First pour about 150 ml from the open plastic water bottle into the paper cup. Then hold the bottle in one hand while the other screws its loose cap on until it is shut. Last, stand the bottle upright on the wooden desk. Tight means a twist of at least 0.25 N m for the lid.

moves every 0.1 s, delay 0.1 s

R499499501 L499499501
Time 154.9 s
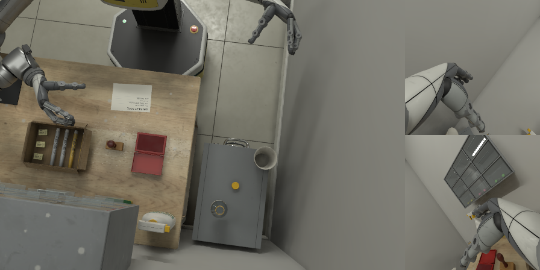C581 R404763316597514482487469406104t509490633i525612635m507613635r489613631e300811392 L551749354466515407411528537104t509510633i525388635m506387635r489387631e574828434

Li499500500m500502500
Li497500500m499521498r500511501
Li494500500m499547484r499545493
L500499502i493500500m500557458r499563468
Lm501540455r500552443
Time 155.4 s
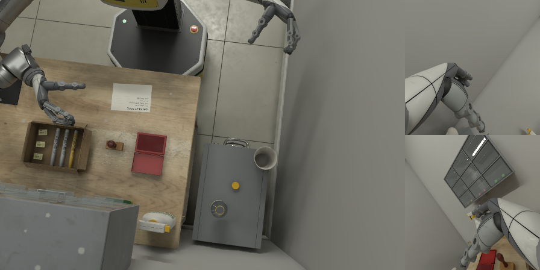C581 R404763316597514483487469406104t509490633i525612635m507613635r489613631e300811392 L551749354466515407411527537093t509510633i522388635m506413631r488406632e574828434

Lm501516469r500522451
hold
Lm500501493r501499493
L499499501m500500495r501500498
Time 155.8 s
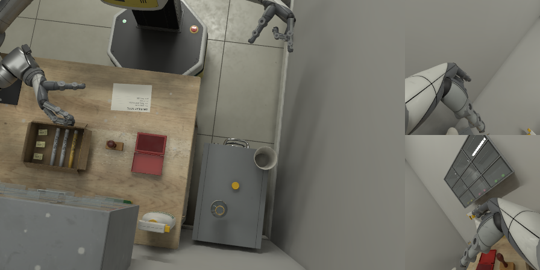C581 R404763316597514482487469406104t509490633i525612635m507613635r489613631e300811392 L551749354466515407411527537073t509510633i517389635m506453585r488456573e574828434

L498499500499501501500
L493498498499504503500
L484496495498510508500e501500496
R500499501 L474494493496516514500e500500496
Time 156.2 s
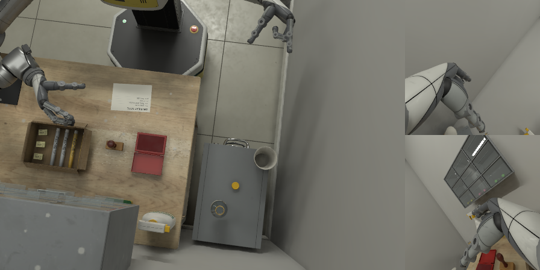C581 R404763316597514482487469406104t509490633i525612635m507613635r489613631e300811392 L550749354463513408412526539073t509510633i517389635m506453581r489456571e574828433

L465491492495523521500e499502494
L459487493495529529500e498503490
L456482496496535538500e497504487
L458477500499539546500e497505486
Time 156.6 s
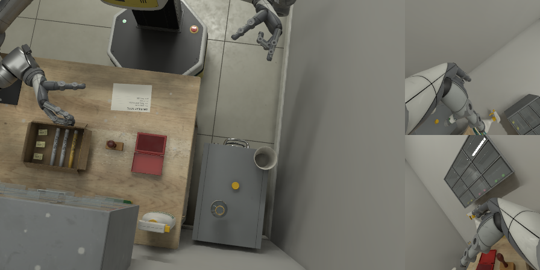C581 R404763316597514482487469406104t509490633i525612635m507613635r489613631e300811392 L535745351436493424423504564073t509510633i517389635m506453581r489456571e574828430

L466471503504543555500e497505484
L479466502509546562500e496505482
L496465496515549569500e494507480
L514469484522550574500e493508479
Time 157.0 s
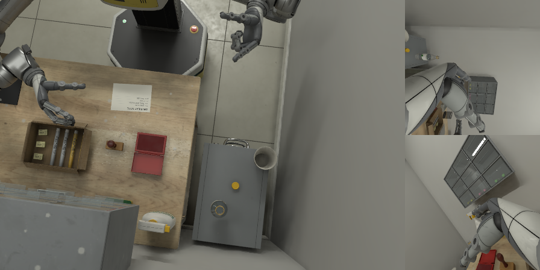C581 R404763316597514482487469406104t509490633i525612635m507613635r489613631e300811392 L520731352429439465488462592073t509510633i517389635m506453581r489456571e573829424

L531479467528550577500e493508479
L541495447534550580500e492508478
L545516428538547581500e492507479
L541539414541543581500
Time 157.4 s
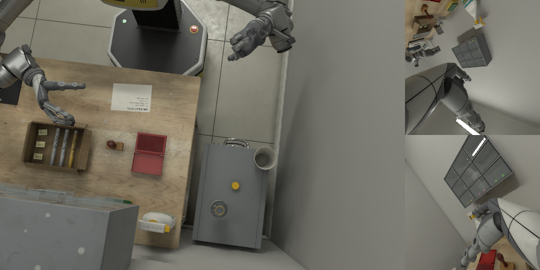C581 R404763316597514482487469406104t509490633i525612635m507613635r489613631e300811392 L534721339499409459586478545073t509510633i517389635m506453581r489456571e571831416

L532563406543539579500
L519585406545533577500
L505601415545526573500
L493610429545519567500e495502487
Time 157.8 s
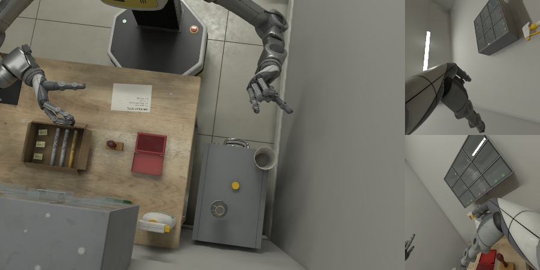C581 R404763316597514482487469406104t509490633i525612635m507613635r489613631e300811392 L549748298530478407572568508073t509510633i517389635m506453581r489456571e568834407

L483612444544512560500e497499488
L478608461542506553500e498498489
L475598476538501544500e497499490
L476584487533499535500e498498491
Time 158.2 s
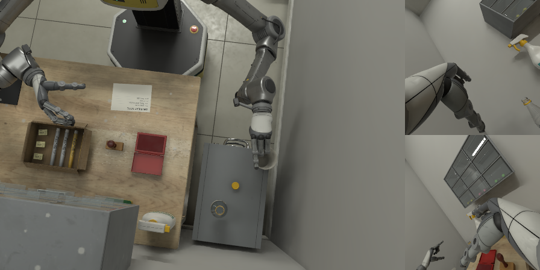C581 R404763316597514482487469406104t509490633i525612635m507613635r489613631e300811392 L542797273495552415502585552073t509510633i517389635m506453581r489456571e565835403

L480568495527497527500e499498492
L484550500521497519500e500498494
L490530502514498511500e500498495
L495513502507499505500e500497496
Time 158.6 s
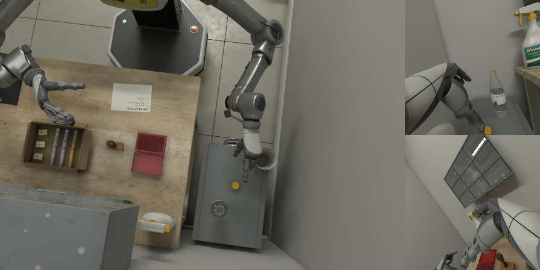C581 R404763316597514482487469406104t509490633i525612635m507613635r489613631e300811392 L532828270470574440471553580073t509510633i517389635m506453581r489456571e564835400

hold
hold
L500499501
hold
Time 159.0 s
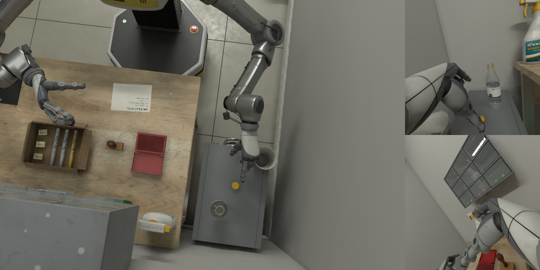C581 R404763316597514482487469406104t509490633i525612635m507613635r489613631e300811392 L531832270467576444468546583073t509510633i517389635m506453581r489456571e564835400

hold
L499498502
hold
L500498501
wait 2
L500502498502498500500t501496501i500502501
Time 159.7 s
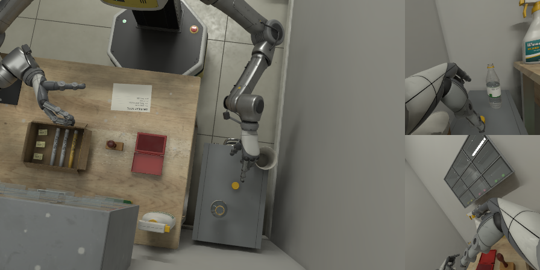C581 R404763316597514482487469406104t509490633i525612635m507613635r489613631e300811392 L531832271467576444468546583073t509510633i517389635m506453581r489456571e564835400

L500505496504496500500t501493501i499506501
L501508493506495500500t501490500i499509500
L501510492508495500500t502490500i500510500
L501512490509494500500t501490500i500509500
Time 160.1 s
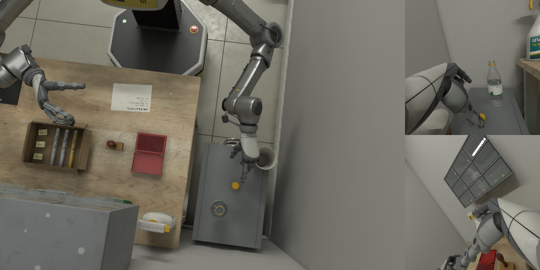C581 R404763316597514482487469406104t509490633i525612635m507613635r489613631e300811392 L531835269469579447464542583062t510503634i516396636m506453581r489456571e563835397

L501513489510492500500t501490500i500509500
L502514488511492500500t502490500i500510500
L502515488512492500500t502490500i500510500
L502516487512491500500t500492500i500508500m500500499r500500499
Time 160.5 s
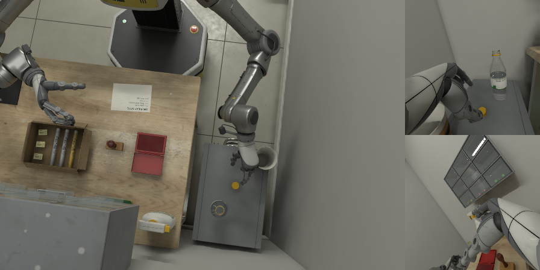C581 R404763316597514482487469406104t509490633i525612635m507613635r489613631e300811392 L532841264474586456455529584043t512490634i516409636m506453581r489456571e559834388

L502515487512491500500t500501500i500500499r501500500
L502515487512491500500t500501500i500501500r500500501
L502516487511491500500t500497500i501506500r500500501
L502517487511492500500t501484498i502519498m500500498r500500497
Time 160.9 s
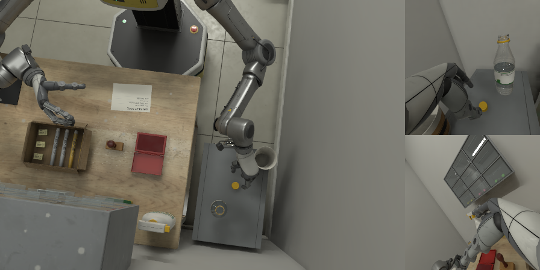C581 R404763316597514482487469406104t509490633i525612635m507613635r489613631e300811392 L533849259478593469444514582036t513486634i516414635m506453580r490457571e554832378

L502518488510492500500t500500499i500499500m500500501r500500499
L500522490508494500500t500503500e485496480
L499525492506496500500r500500502
L498523495r500500501
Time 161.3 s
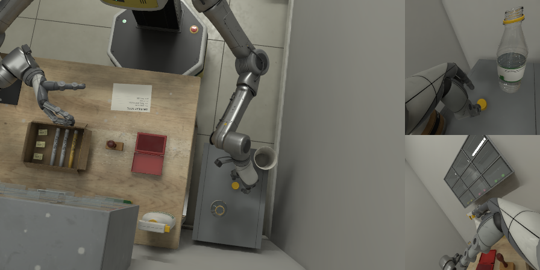C581 R404763316597514482487469406104t509490633i525612635m507613635r489613631e300811392 L534858254480596481436502577029t513481633i517419635m506453580r489457570e547830368

L497519498501499499500
L498515500500499499500
L498511500
L499506500
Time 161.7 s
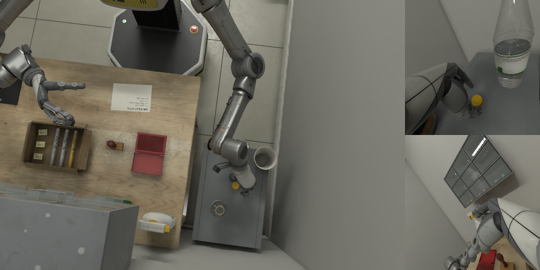C581 R404763316597514482487469406104t509490633i525612635m507613635r489613631e300811392 L533866252481597483434500575032t513483634i517416635m506453580r489457571e543832367

hold
hold
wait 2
L500499501
L500501503
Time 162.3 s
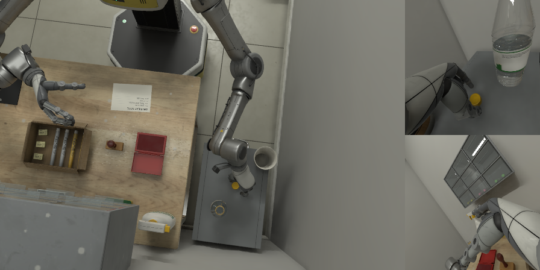C581 R404763316597514482487469406104t509490633i525612635m507613635r489613631e300811392 L533868252481597483434500575032t513483634i517416635m506453580r489457571e543833367

L499502504499500501500
L499503503
L499502501
hold
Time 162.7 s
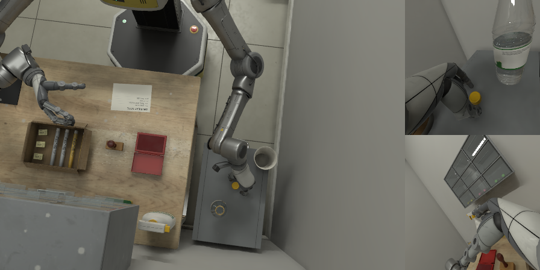C581 R404763316597514482487469406104t509490633i525612635m507613635r489613631e300811392 L533870253480596482434500575032t513483634i517416635m506453580r489457571e543834368

hold
Lt500498500i499502500
Lt501495500i500505500
Lt501492501i500508500
Lt502489501i500510500
Lt502490500i500511500
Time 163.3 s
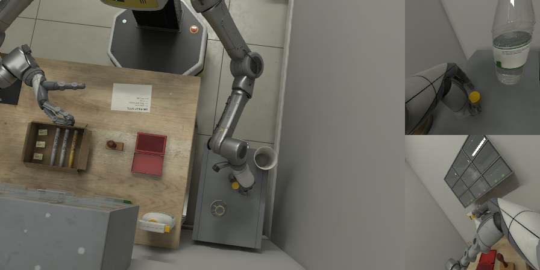C581 R404763316597514482487469406104t509490633i525612635m507613635r489613631e300811392 L533870253480596483434500575024t514478634i516422636m506453580r489457571e543834368

Lt502489500i500512500
Lt500498500i500503500
Lt501493498i501506498m500500499r500500499
Lt501487496i502512496m500500497r500500497
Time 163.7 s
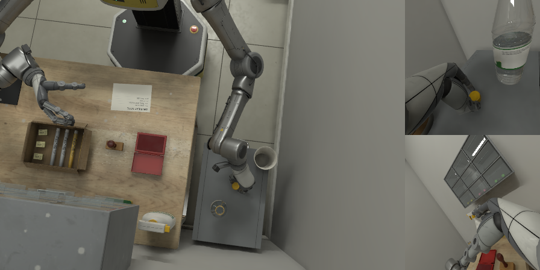C581 R404763316597514482487469406104t509490633i525612635m507613635r489613631e300811392 L533870253480596483434500575015t515472635i516428636m506453580r489457571e543834368

Lt501482494i502517494
Lt501482495i502516495m500500496r500500497
Lt501484496i502514496m500500497r500500497
Lt501489498i502509498m500500497r500500497
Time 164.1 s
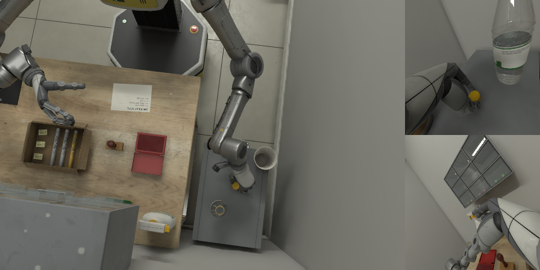C581 R404763316597514482487469406104t509490633i525612635m507613635r489613631e300811392 L533870253480596483434500575014t515471634i516430635m507453576r489456568e543834368

Lt501491498i501507498m500500497r500500497
Lt501491498m500500497r500499497
Lt500491498i500508498m500500497r500499497
R500496501e501498499 L500496501t501491498m500500497e500496498
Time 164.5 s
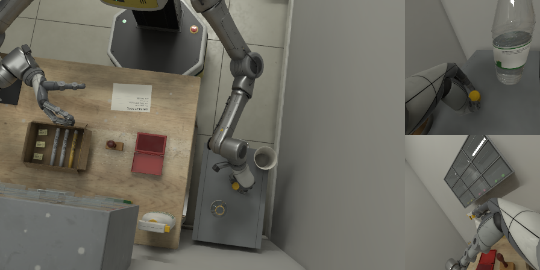C581 R404763316597514482487469406104t509490633i525612635m507613635r489613631e300811392 L533870253480596483434500575015t515471634i517429635m507453573r489456564e543834368

R500490501e501492499 L500490501t501491498m500500497r500499498e500490498
R500483502e501484500 L500482501e499483498
R500477502e500479499 L500476501t500491498m500499499r500499499e498478498
R500472502e501475498 L500472501e499476497
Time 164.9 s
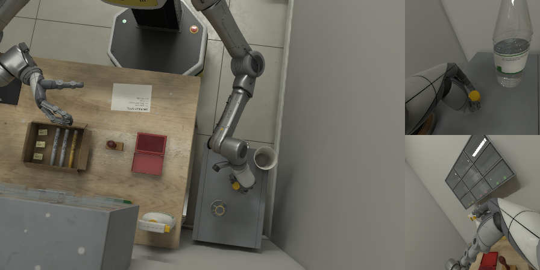C581 R404758316597514482487469406104t509490633i525612635m507613635r489613631e300807392 L533865253480596482434500575015t515471634i516428635m507453569r489455561e543830368

R500473501e501476497 L500473501e499477497
R500477501e501478499 L500476500t500491498e498478497
R500477501e501479499 L500477500t500491498e498478498
R500477502e501478499 L500477501t500491498e498477498
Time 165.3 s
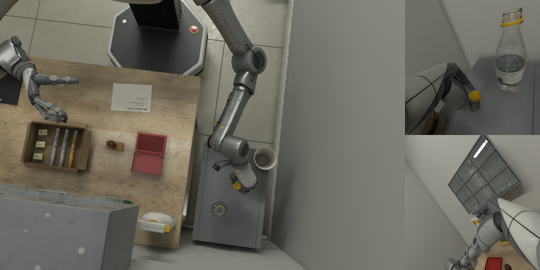C581 R404748316597514482487469406104t509490633i525612635m507613635r489613631e300797391 L533854253480596482434500575015t515471634i516428635m507452569r489454561e543821368

R500477502e501478500 L500477501t500491498e499477498
R500478502e500479500 L500478501t500491498e498478498
R500478501e501479499 L500477501t500491498i502509498e498478498
R500478501e501479499 L500477501t500491498e498478498
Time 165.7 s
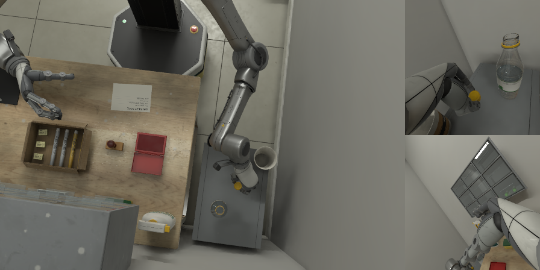C581 R404738316597514482487469406104t509490633i525612635m507613635r489613631e300788392 L533845253480596482434500575015t515471634i516428635m507452569r489454561e543811368

R500477501e501479499 L500476501t500491498e498478498
R500477502e501479499 L499477501t500491498i501509498e498478498
R500479502e501480500 L499479501t500491498e498478498
R500484502e500482502 L500483501t500491498e497479499
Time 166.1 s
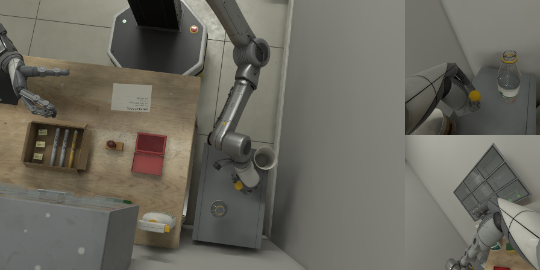C581 R404729316597514482487469406104t509490633i525612635m507613635r489613631e300779391 L533836253480596482434500575015t515471634i517428635m507452569r489454561e543802368

R500490501e501489502 L500490501t500491498e497487499
Lt500491498
Lt500491498
Lt500491498
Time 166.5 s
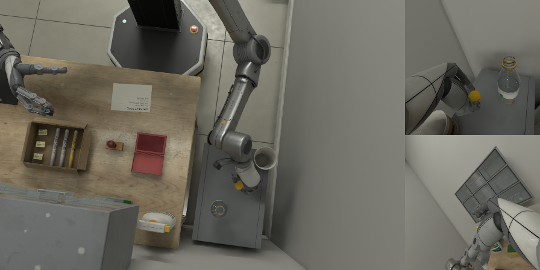C581 R404726316597514482487469406104t509490633i525612635m507613635r489613631e300774392 L533833253480596483434500575015t515471634i517428635m507452569r489454561e543796368

Lt500491498
Lt500491498
L498495504t500491498
L493490509500502500500t500491498
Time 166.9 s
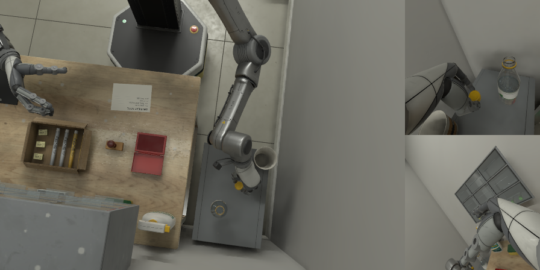C581 R404726316597514482487469406104t509490633i525612635m507613635r489613631e300774392 L533833253480596482434500575015t515471634i517428635m507452569r489454561e543796368

L487486516500504500500t500491498
L481485523500506500500t500490498i501510498
L476485528500508500500t500489497i501512497m500500499
L470486532501511500500t500487497i501513496r500499499
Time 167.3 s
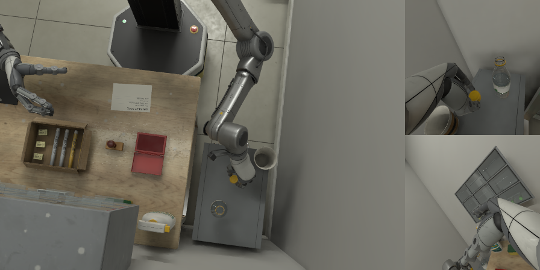C581 R404726316598514483487469406104t509490633i525612635m507613635r489613631e300774392 L527827260479596483439501579015t515471634i517429636m507452569r489454561e546797372

L466485533501513500500t500485497i502515496
L463483533501513500500t501483496i503516495e510500511
L463482532501513500500t501481495i503518495m500499500
L462483532501512501500t501482495
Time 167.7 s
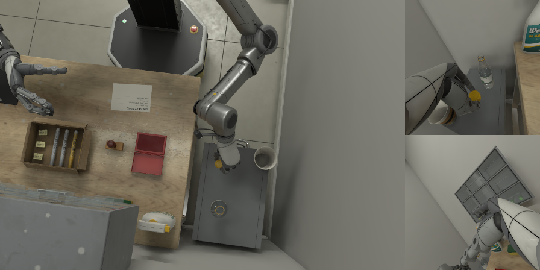C581 R404726316598514483487469406104t509490633i525612635m507613635r489613631e300774392 L512821274478597487453501588014t515471634i517429635m507452568r489453560e550799379

L461484532501510501500t501482495
L460487533501508501500t501482495
L461491534501507500500t501482495
L462494534501507500500t501482495
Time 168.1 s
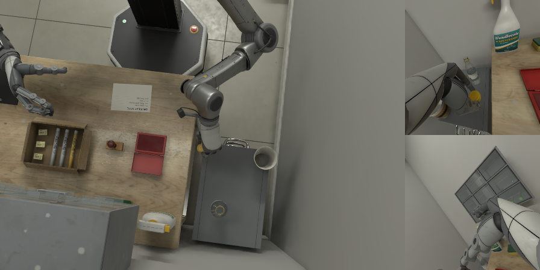C581 R404726316598514483487469406104t509490633i525612635m507613635r489613631e300774392 L496815288476597490465501594015t515471634i517429635m507451568r489453560e551801382

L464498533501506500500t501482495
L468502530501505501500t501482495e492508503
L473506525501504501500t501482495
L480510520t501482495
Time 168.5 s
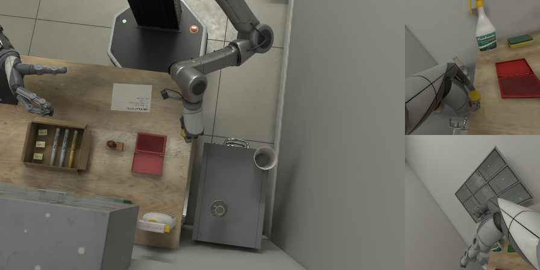C581 R404726316598514483487469406104t509490633i525612635m507613635r489613631e300774392 L482815301476597492473501596015t515471634i517429635m507451568r489453560e548805384

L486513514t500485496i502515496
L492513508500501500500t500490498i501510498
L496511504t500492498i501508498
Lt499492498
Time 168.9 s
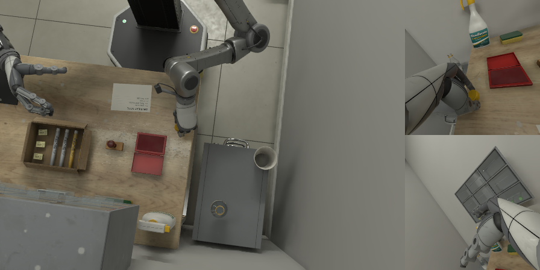C581 R404726316597514482487469406104t509490633i525612635m507613635r489613631e300774392 L477821306476597493474501597015t515471634i516429636m507451568r489453560e545809387

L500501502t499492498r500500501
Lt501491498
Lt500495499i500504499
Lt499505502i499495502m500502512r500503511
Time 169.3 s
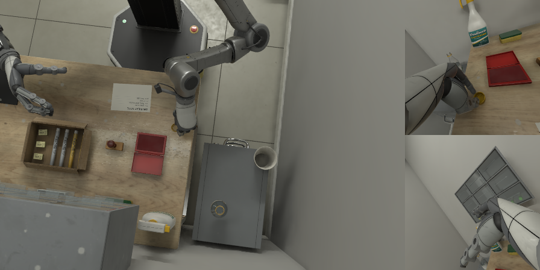C581 R404726316597514482487469406104t509490633i525612635m507613635r489613631e300774392 L477822306476597493475501597003t516463632i518437634m507451568r489453561e545809387

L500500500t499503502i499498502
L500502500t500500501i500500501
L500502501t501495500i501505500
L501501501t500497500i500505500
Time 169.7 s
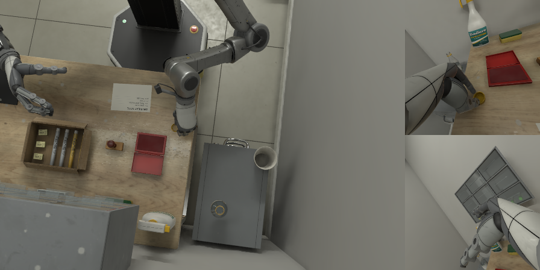C581 R404726316597514482487469406104t509490633i525612635m507613635r489613631e300774392 L477822306476597493475500597004t516464634i517435635m507453580r489456572e545809388

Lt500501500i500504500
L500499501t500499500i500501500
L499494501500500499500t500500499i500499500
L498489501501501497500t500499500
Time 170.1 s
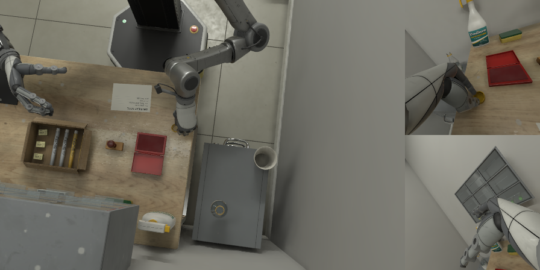C581 R404726316597514482487469406104t509490633i525612635m507613635r489613631e300774392 L477822306476597493475500597002t516464634i517438636m507453580r489456572e545809388

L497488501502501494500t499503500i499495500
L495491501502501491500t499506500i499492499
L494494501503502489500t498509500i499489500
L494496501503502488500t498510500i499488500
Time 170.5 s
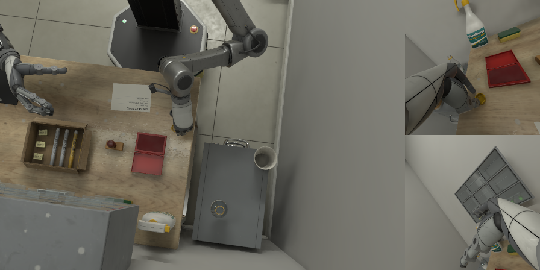C581 R404726316597514482487469406104t509490633i525612635m507613635r489613631e300774392 L476818306485599496476501597009t516467634i517432635m507453580r489456572e543807382

L495496501503502489500t498511500i500488500
L496496501503501492500t498511500i500489500
L498497501502501495500t499509500i500492500
hold
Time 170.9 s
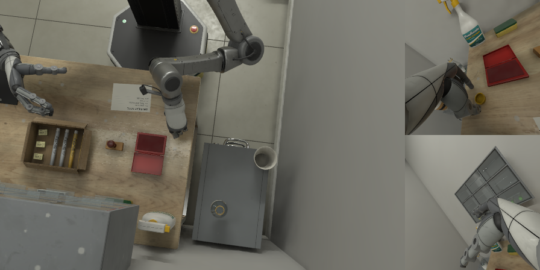C581 R404726316597514482487469406104t509490633i525612635m507613635r489613631e300774392 L474817306499600500478500598030t513481634i516417635m507453580r489456572e539804374

hold
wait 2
Lt500502501i501497501m500500503
Lt498509501i503489501m499498518
Lt497517501i505480501m498477543
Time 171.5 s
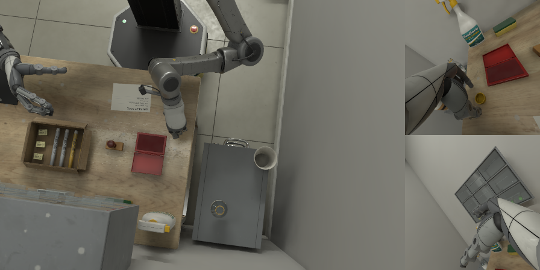C581 R404726316597514482487469406104t509490633i525612635m507613635r489613631e300774392 L475817306500600500479500598035t513485634i516413636m507453581r489456572e538804373

Lt497521498i507480499m499454547
Lt498516497i506488498m501440532
Lt499509498i504494498m502462511
Lm501478501
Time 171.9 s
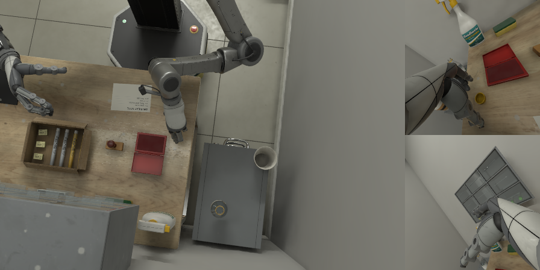C581 R404726316597514482487469406104t509490633i525612635m507613635r489613631e300774392 L475817306500600500479500598089t509506634i524393636m505409634r489456572e538804373

hold
Lt501496501i501496499m500502500
L500500500t501493501i501500499m500509500
L500502500t501491500i500504499m500512500
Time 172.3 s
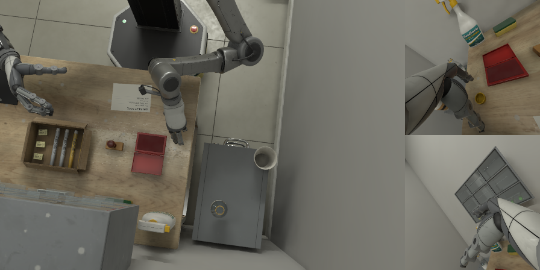C581 R404726316597514482487469406104t509490633i525612635m507613635r489613631e300774392 L475817306500600500479500598103t509509633i525391636m507389635r489456572e538804373

L500503500t502490500i500508500m500511500
L500503501t502490500i500509500m500511500
L500503501t502490500i500510500m500511500
L500503501t502490500i500510500m500511500
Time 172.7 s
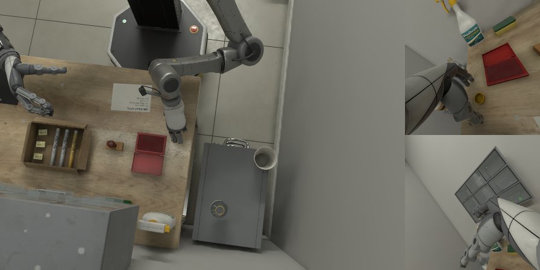C581 R404726316597514482487469406104t509490633i525612635m507613635r489613631e300774392 L474818306500600500479500598079t511497634i526399636m506404635r489456572e538804373

L500503500t502490500i500510500m500510500
L500503500t502490500i500510500m500505500
L500503500t500497500i500504500m500503500
L500503501t500497500i500504500
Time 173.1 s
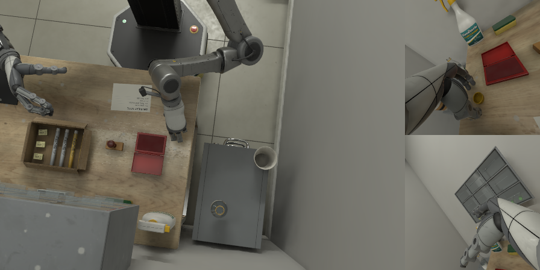C581 R404726316597514482487469406104t509490633i525612635m507613635r489613631e300774392 L474820306500600500479500598053t513484634i526413636m506417635r489456572e538805374

L500503501t500499500i500501500r500500499
L500502501t500493499i500504499m500503499r500500498
L501502501t500499500i500502500m501500500r500501500
L501502501t500497500i500502500m500501500
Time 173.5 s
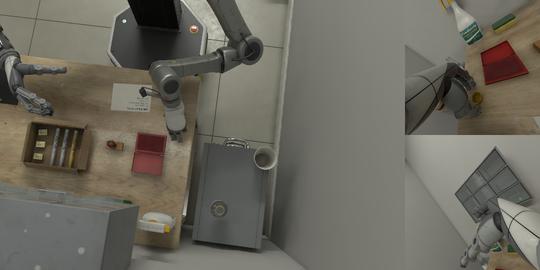C581 R404726316597514482487469406104t509490633i525612635m507613635r489613631e300774392 L474821306500600500479500598047t514480634i525416635m506418635r489456571e538805374

L500502500t500502501m500499501r500500501
L500502500
hold
L500501501
